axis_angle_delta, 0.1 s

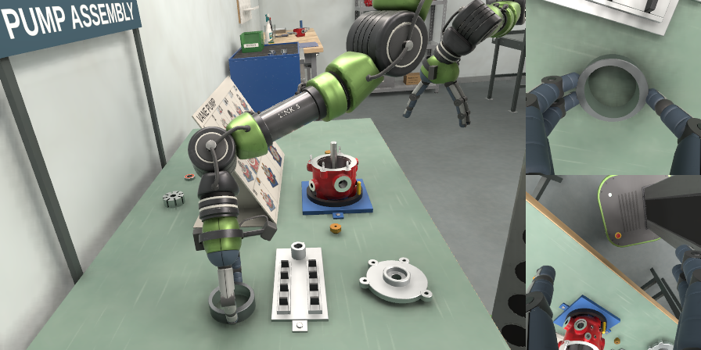R 154 -24 1003, 0 0 -100, -99 12 0, 126, tips 0 -75 146, 12 74 147, -12 74 147. L 263 660 875, 0 0 -100, -68 73 0, 68, tips 0 43 145, 12 -43 147, -12 -43 146. Base. Camera -120 1002 1319, 59 -69 -41, -79 -61 -9

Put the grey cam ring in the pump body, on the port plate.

right position: 0.0 0.0 0.0; thumb: 0.0 0.1 0.0; index: 0.0 0.0 0.0; middle: 0.0 0.0 0.0
left position: 0.0 0.0 0.9; rotation: 0.85 0.53 0.06 0.1; gripper: 5.3; thumb: 0.0 -3.3 -0.9; index: 0.0 2.7 -0.5; middle: 0.0 2.9 -0.5
base: 0.0 0.0 0.0
